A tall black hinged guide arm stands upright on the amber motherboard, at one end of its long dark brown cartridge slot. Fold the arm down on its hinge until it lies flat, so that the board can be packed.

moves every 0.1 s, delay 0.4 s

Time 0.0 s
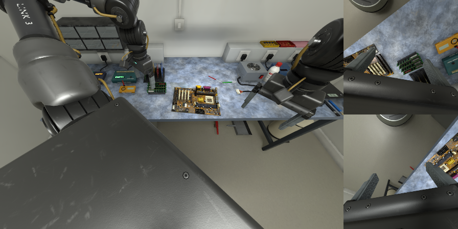C556 R576580303500600500428500569110e584478245 L468599366500600500428500569110e412506352

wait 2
L500500502500498499500
L500500505501496496500
L500501507501493494500
L500503510501490492500
L502504512501488489500e476525495
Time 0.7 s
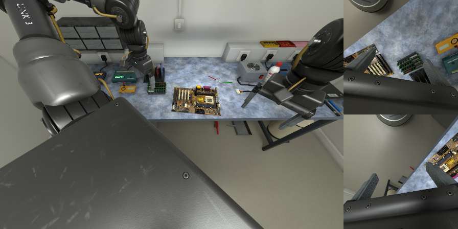C556 R576580303500600500428500569110e584478245 L468599366500600500428500569110e412506352

L505505513500488487500
L510507514499487486500
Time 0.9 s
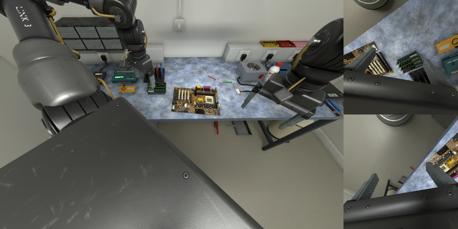C556 R576581303500600500428500569110e584478245 L468599367504600501425502566110e410508352

L514509514498486486500
L520510513498487485500e486548502
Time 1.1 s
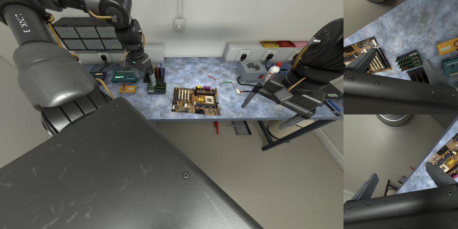C556 R576581303500600500428500569110e584478245 L468599370510599502420507560110e406512351

L527510512497489484500e494553505
L533510511496490485500e501552509
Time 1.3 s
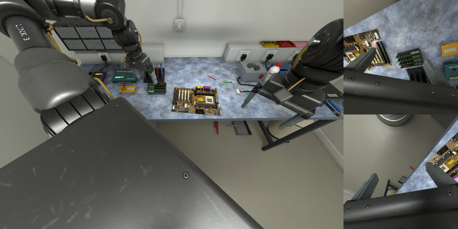C556 R576581303500600500428500569110e584478245 L469601373520598503416516552110e400519350

Re499500499 L538508509496492486500e509549511
L543505508496494487500e516544514
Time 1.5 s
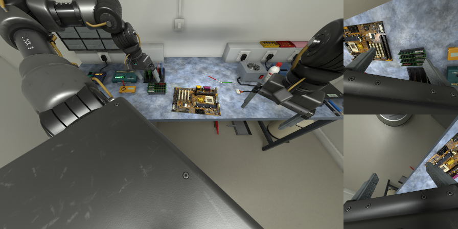C556 R576581303500600500428500569110e584478245 L473603376530595504413526543110e396528350

L547501505496496488500e523538516
L546499503496498489500e525533515
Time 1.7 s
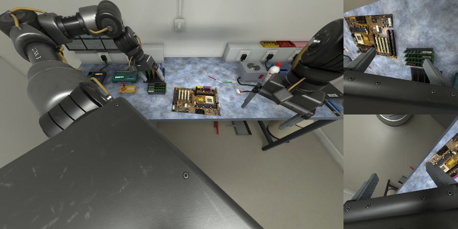C556 R576580303500600500428500569110e584478245 L479605378541591504414537535110e394539351

L542497501497499491500e524525513
L538495499498499493500e523518512
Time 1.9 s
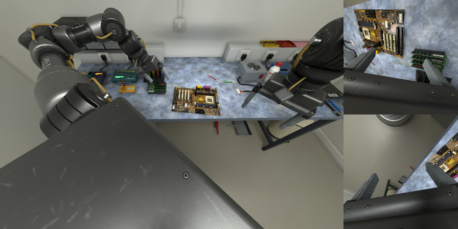C556 R576580303500600500428500569110e584478245 L487606380550586504417547529110e396550353

L531494499499500494500e520512510
L524495498499500496500e517509508
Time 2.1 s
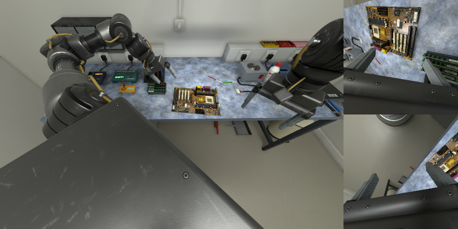C556 R576581303500600500428500569110e584478245 L498607381557582503420555526110e401559357

L515496499499500498500e511505505
L507498500500500499500
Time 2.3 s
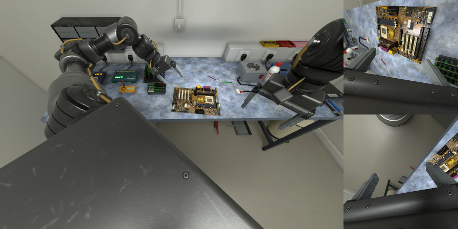C556 R576581303500600500428500569110e584478245 L506606381562578501424560524110e406565360

R500500499
hold
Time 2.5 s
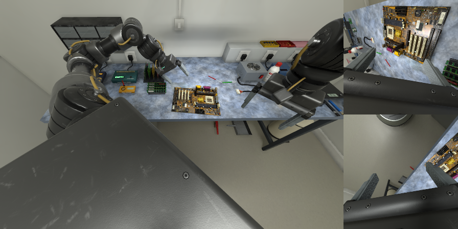C556 R576581303500600500428500569110e584478245 L513605381565576500426563523110e411568362

hold
L501500500500500500460
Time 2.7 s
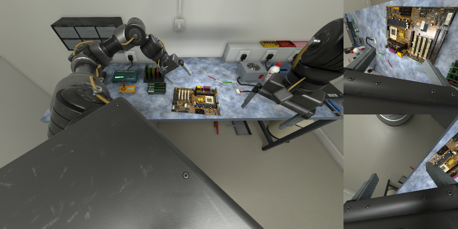C556 R576581303500600500428500569110e584478245 L515604381566575500427564523110e414569364

L506502502500500504460e513500507
L512504504499499508460e529499514
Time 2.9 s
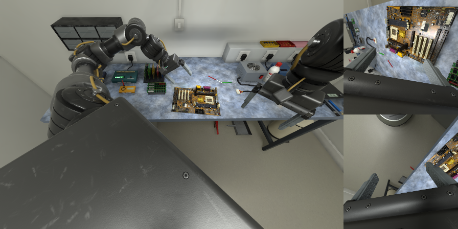C556 R576581303500600500428500569110e584478245 L516605381566575500427564523110e414569364

L520506507499498512460e546496520
L525510509499497516460e555487522
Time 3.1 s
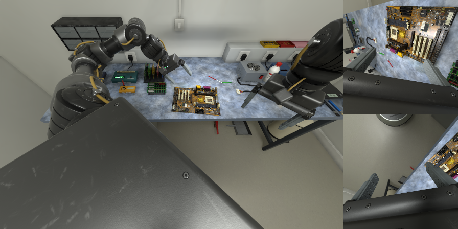C556 R576581303500600500428500569110e584478245 L516605381566575500427564523110e414569364

L526512509499497517460e554475520
L525512510500497518471e553465516
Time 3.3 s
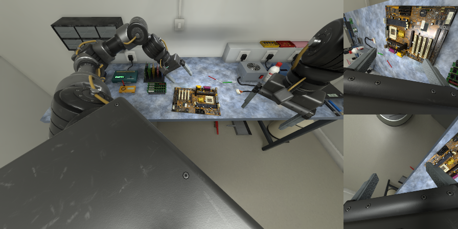C556 R576580303500600500428500569110e584478245 L517605382563577500425562523099e417569365

L523513510500497518500e554463511
L521515509500497517500e557469508
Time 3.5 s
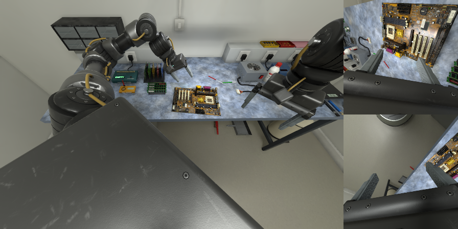C556 R576580303500600500428500569110e584478245 L522607383556583500419554521070e426569369

L520517508499497517500e558474502
L519519508499497517500e560477497
